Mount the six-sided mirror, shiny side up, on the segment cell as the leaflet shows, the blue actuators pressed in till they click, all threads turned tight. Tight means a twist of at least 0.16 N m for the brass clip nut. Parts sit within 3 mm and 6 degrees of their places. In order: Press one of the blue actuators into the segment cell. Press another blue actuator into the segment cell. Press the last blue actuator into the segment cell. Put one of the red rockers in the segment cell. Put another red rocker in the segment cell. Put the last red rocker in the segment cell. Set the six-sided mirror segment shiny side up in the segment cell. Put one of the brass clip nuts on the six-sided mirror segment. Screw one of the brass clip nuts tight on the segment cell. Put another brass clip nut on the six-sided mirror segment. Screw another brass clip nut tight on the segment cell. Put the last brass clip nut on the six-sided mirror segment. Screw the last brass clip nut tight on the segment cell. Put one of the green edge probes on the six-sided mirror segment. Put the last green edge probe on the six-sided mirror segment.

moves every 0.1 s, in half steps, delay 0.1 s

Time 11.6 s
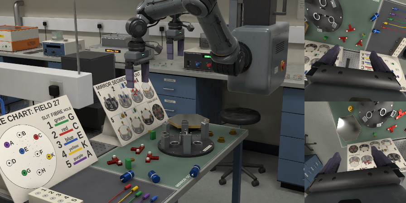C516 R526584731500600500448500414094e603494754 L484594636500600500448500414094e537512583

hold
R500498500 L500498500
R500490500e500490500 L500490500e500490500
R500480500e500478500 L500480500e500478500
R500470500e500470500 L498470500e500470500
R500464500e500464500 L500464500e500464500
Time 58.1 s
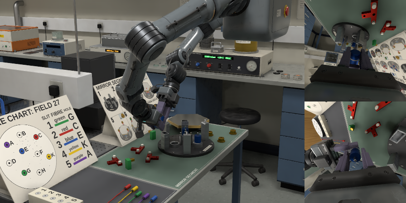C516 R504633641465576446541564564037e559551742 L504639640541564565416500554029e494540543

hold
L500500500500500500515
hold
hold
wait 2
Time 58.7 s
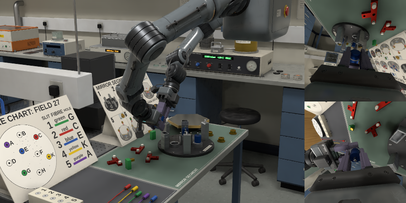C516 R504633641465576446541564564029e559551742 L504639640541564565416500554029e494540543

hold
R500498502 L499498498
R506490510502498500500 L492490490
R512484519508494502500 L484480480
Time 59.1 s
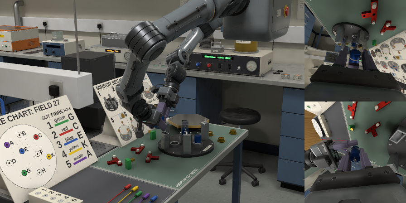C516 R504633641466577446541564565029e559551742 L504639640541564565416500554044e494540543

R522484536524480502500 L470476470497502505500
R532490549541466501500e463430499 L455480465493506513500
R538500558551450500500e450420478 L439500473487510521500
R542508567559440495500e443416456 L428524485479516530494
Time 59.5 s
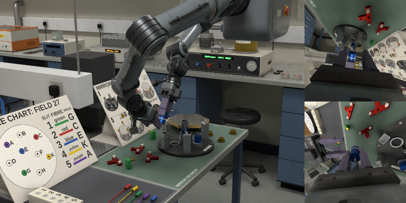C516 R508630648471585455530553580029e555542744 L498634634539568562417497555044e495535539

R541510571560436490500e445426440 L420546497473522537500
R538514567555436486500e452440433 L413558502467526542500
R533526553543448485500 L411562503464530541500
R523538540530462487500 L409564503462530538500
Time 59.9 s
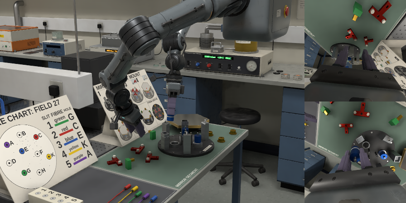C516 R517633663491599485489514598029e544526733 L480643633527587542428489569038e488537549

R513552524517476490500 L409564503460532538500
R506566510507490496500e505558479 L411558503461532534500
R503574503e516576492 L427544503467526527500
R502572500e520576492 L450532503475518519500
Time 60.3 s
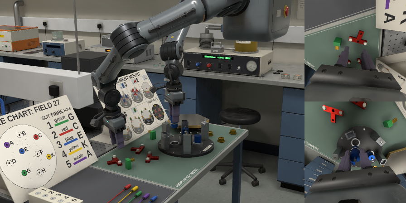C516 R520644668500600499470500595029e542531725 L461656633508599512450494586038e480543571

R500558498500498500500e516556492 L475518500487510509500
R500542498
R500522498 L499500498498500501500
hold
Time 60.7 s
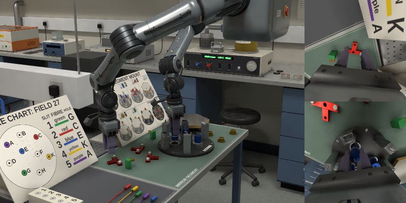C516 R521657668500600500469500595029e546544723 L454660633500600500458500591038e479545581

R500498502 L500500502
hold
hold
R500504500
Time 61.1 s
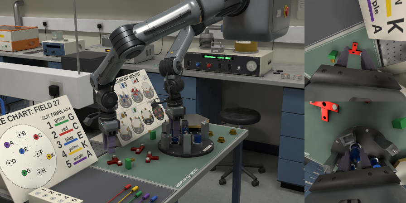C516 R521658668500600500469500595029e546544722 L454660633500600500458500591038e479545581

R498510500
R498516500
R500520500e509522496
R500522500e513526499
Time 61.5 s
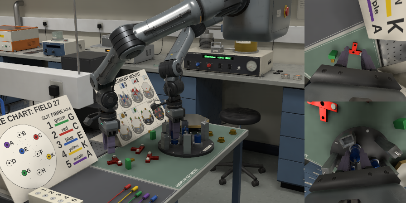C516 R520661668500600500469500595029e546546722 L454660633500600500458500591038e479545581

R500522500e511524496
R500520500
R500518500
R500518500
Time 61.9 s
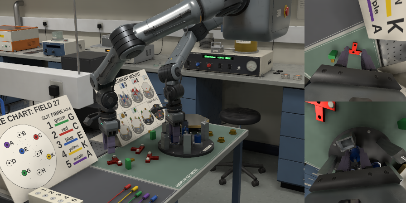C516 R521664668500600500469500595029e548550721 L454660633500600500458500591038e479545581

R500520500
hold
hold
R502512500
R502504500
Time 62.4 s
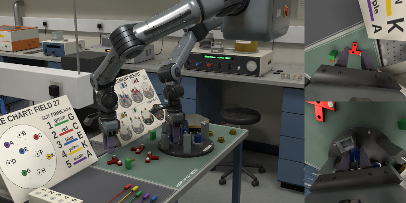C516 R520665668500600500469500595029e548551720 L454661634500600500458500591038e479545581

R500498500
R500492500
R500490500
hold
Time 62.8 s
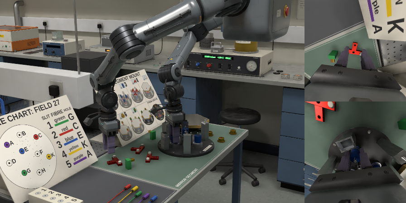C516 R520665668500600500469500595029e548551721 L454660633500600500458500591038e479545581

hold
R500494500 L500514500
R500498500500502500510 L502528500
R500500500 L506546501
L504556501
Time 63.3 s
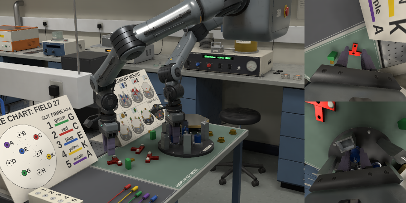C516 R520665668500600500470500595029e548551720 L454663633500600500458500591038e479546582

R502500500500500502500 L504548499
L502534500502500500462
R500500502500500500500 L500518500
hold
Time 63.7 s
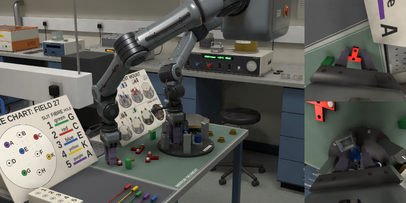C516 R521665668500600500470500595039e548551721 L455673634500600500458500591038e482552587

L498498500500500502500
hold
hold
L500496500
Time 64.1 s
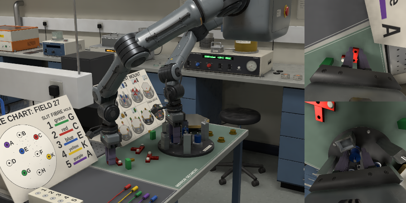C516 R521665669500600500470500595039e548551721 L455674633500600500458500591017e482553587

L500476500e489480493
L503454503
L512434509500494500500
R500496498 L529424517499488498500
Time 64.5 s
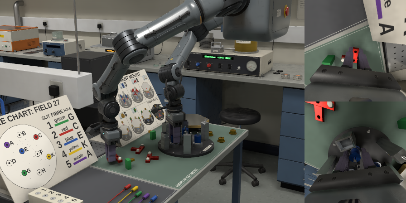C516 R521665669500600500470500595039e548551721 L455669634499600500458499591017e480549584

R500478500 L548428530499480498500
R500456502 L566442542500474498500
R501428504 L580452552500468500500
R503410505500504500500 L586458555500464500500
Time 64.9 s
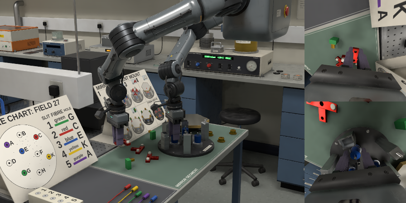C516 R520660668500600500470500595039e548548723 L465653640500600500445500584017e478543579

R506416518500514500500 L586460555500464498500
R514432534498526500479 L586460555500464498500e497506538
R525456559498542500500 L587464556498464500500
R532478580496558499500 L589468558498464500500e498506561
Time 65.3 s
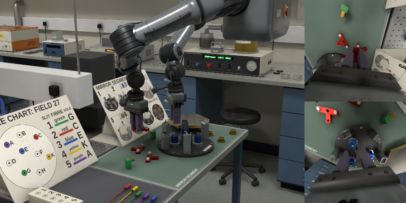C516 R522642672499600499480501598039e548539733 L484644651500600500425499566017e478545584

R538492591494568501500 L593478559500464498500e494490577
R539498594494572501500 L591486559500464498500e495476591
R541502596494572499500 L591494557500464500500e504484597
R540502598494572499500 L593498557500464500500e515494600
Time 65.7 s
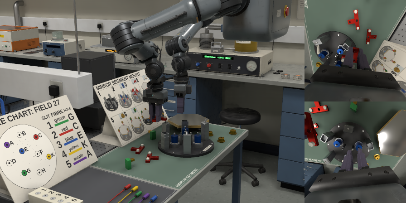C516 R530639691497600496528505596018e561538753 L503639664500600500410500543017e477543601

R541504596494572499500 L593502559500464498500e523494602
R539506596494572499500 L589502558500466498500e530496598
R539512596492572498500 L577510549500470500500e537514579
R539518596493572496500 L565524538500476500500e540530557
